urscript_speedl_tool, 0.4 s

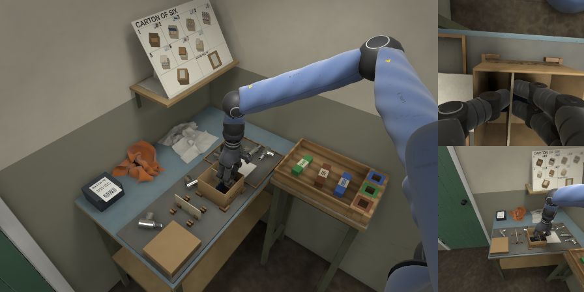R 42 894 803, -3 100 -4, -62 -5 -78, 0, tips 0 -11 175, 15 9 177, -15 9 177. Base. Camera 988, 0 67 75, 100 0 0

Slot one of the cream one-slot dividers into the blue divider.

speedl(in_tool([-0.001, 0.006, 0.024, 0.48, 0.01, 0.00]), a=5)
rq_move(255)
set_thumb([0.000, -0.021, 0.013])
set_index([0.000, 0.016, 0.008])
set_middle([0.000, 0.014, 0.008])
set_base([0.000, 0.000, 0.000])
